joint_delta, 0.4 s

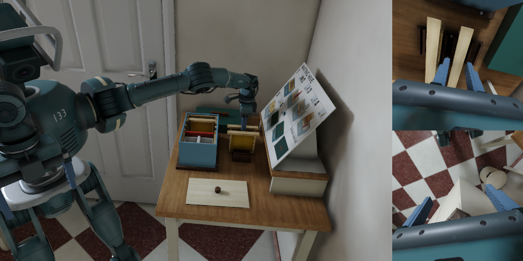R joints 124 27 -88 105 -56 98 -98, 347 -63 344, 0 0 -100, 0 100 0, 110. L joints 117 49 109 58 52 69 127, 208 759 113, 0 0 -100, -68 73 0, 33. Torso joints 363. Base. Camera 844 -97 762, -62 56 -54, 66 75 1

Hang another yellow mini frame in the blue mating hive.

L494503507499502495499500 B500500500
